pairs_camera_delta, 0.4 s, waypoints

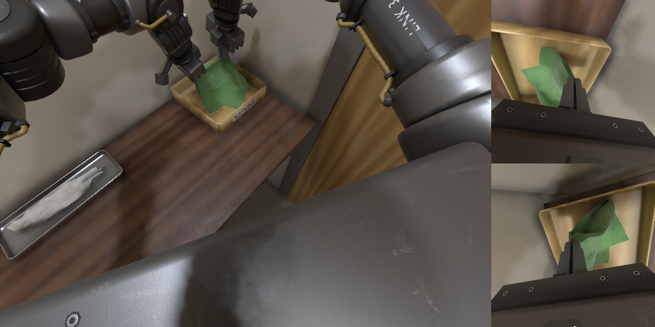R -73 -355 706, -15 24 96, 72 69 -6, 2. L -162 -266 664, 0 9 100, -72 -69 6, 2. Base. Camera 601, 0 -46 -89

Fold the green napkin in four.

R: position x=+18 y=-7 z=-48 rotation rx=-1.7 ry=+3.7 rz=-1.5 grip=+1 | L: position x=+18 y=-2 z=-40 rotation rx=-0.1 ry=+5.0 rz=-1.5 grip=+1 | base forward=+0 left=+0 turn_left=+0.0
